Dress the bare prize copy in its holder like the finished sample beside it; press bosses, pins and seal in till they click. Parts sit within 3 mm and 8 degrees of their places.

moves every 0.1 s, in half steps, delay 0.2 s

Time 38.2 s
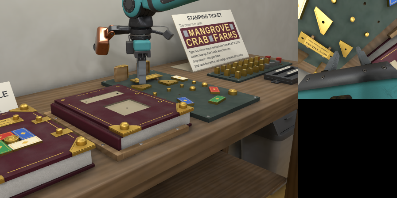C519 R495572503500600500513500401054

R500514498
hold
hold
hold
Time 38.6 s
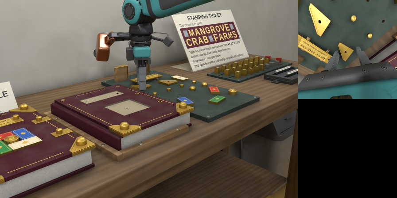C519 R494576503500600500513500401054

R502498500
hold
hold
R502498502
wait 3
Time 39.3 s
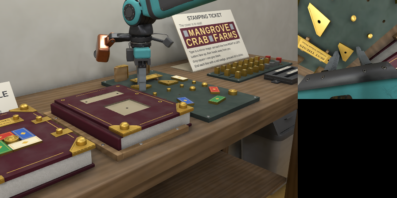C519 R494576503500600500513500401054

hold
R500496498500500500483
hold
hold
hold
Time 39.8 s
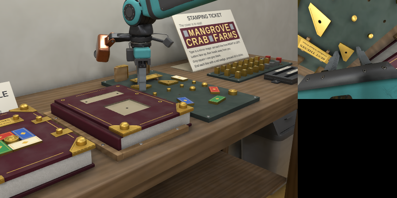C519 R494576503500600500513500401041

R502492498
R502480498
R502472498500510500500
R500472498500528500500
R497476494500552500500
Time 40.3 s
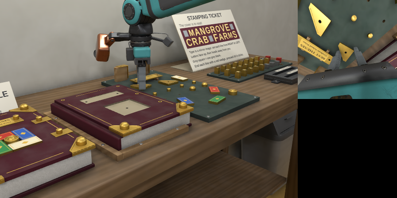C519 R494575503500600500513500401041

R491476489502576500500
R488476484502592500500
R485476480502602500500
R483478478500608500500
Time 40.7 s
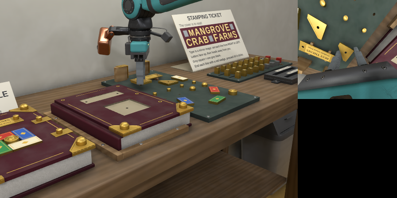C519 R493571502500600500480500402041

R481480478500610500500
R480482477500610500500
R479484476500610500500
R479484474500612500500
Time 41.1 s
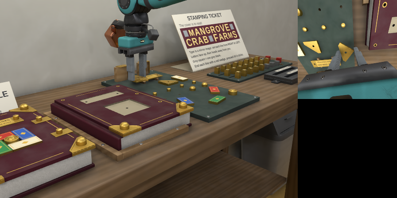C519 R490567499500600500425500434041

R480486474500612500500
R481486475500612500500
R479488473500610500500
R479488475500610500500
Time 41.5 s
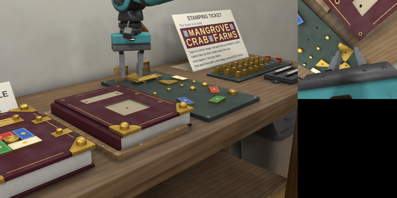C519 R487565495500600500400500495041

R478490474500610500500
R480490476500612500500
R479492473500612500500
R481494474499610498500
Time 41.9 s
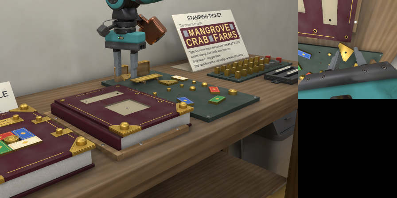C519 R483564490500600500419500558041

R481498476498606499500
R487502483500594500500
R490504488500578500500
R495502493500554502500
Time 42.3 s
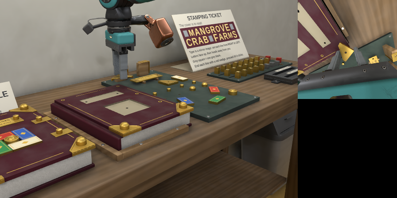C519 R479563486501600500471500596041

R498500496500530502500
hold
hold
hold
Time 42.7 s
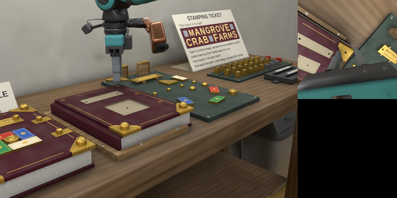C519 R478564485500600500502500600041

R502508500
R504518500500502500500
R504526500
R504524498
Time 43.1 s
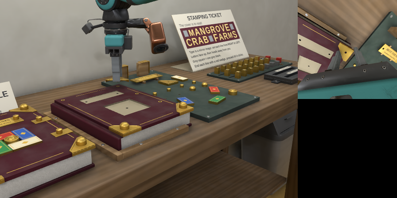C519 R478565485500600500502500600041

R502514496
R502504494
R502498494
hold
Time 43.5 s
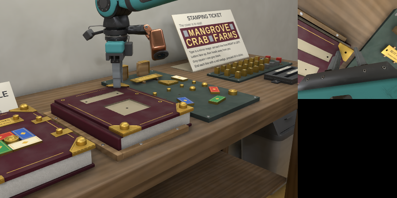C519 R478569485500600500503500600041

hold
R502498498498500500510
R502498498498500500509
hold
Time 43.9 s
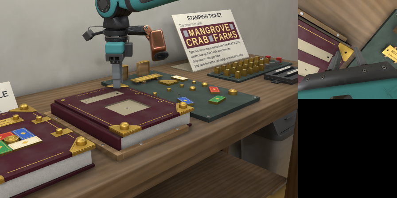C519 R478569484500600500503500600041

R502498498500500500500
R502496500
R502486500
R506476500
R526468505500494500500
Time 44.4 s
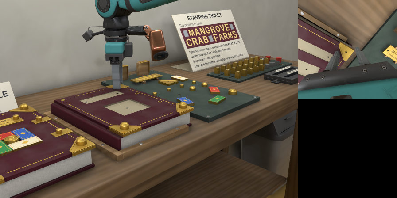C519 R478569484500600500503500600050

R552470513500486500500
R589478524500478500500
R616488530500472500500
R635500537500466500500
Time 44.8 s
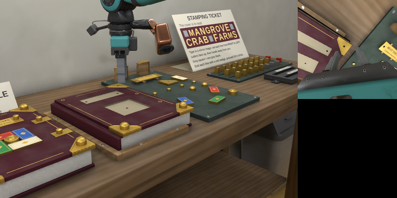C519 R485564486500600500496500600050

R643506538500464500500
R646514540500462500500
R647516540502462500500
R635520535502464499500
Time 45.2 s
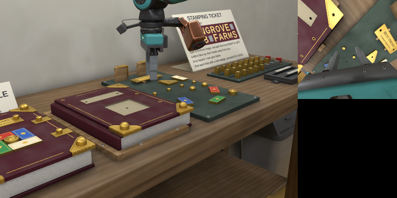C519 R509565492499600499475500597050

R620520531503466499500
R592522523501472498500
R566520519501478498500
R536514509501486498500
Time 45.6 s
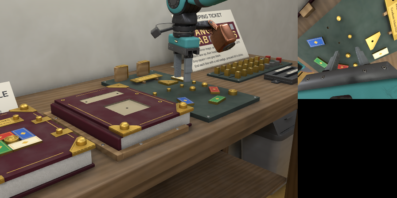C519 R530569498499600500456500590050

hold
hold
R501496498
hold
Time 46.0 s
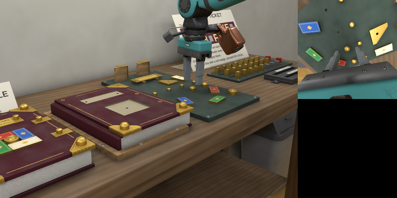C519 R534571500500600500450500587050

hold
hold
R499498497
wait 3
R501512498500500500482
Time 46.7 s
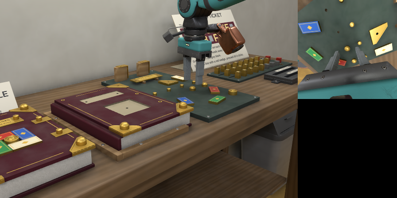C519 R534571500500600500450500587050

R499528497
R499534497
R501526498
R502514497
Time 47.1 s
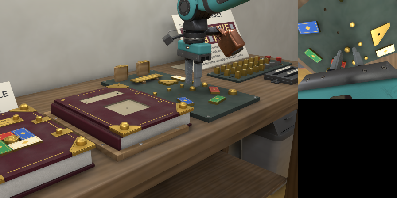C519 R534575499500600500450500587032

hold
hold
hold
R500496500500500500468
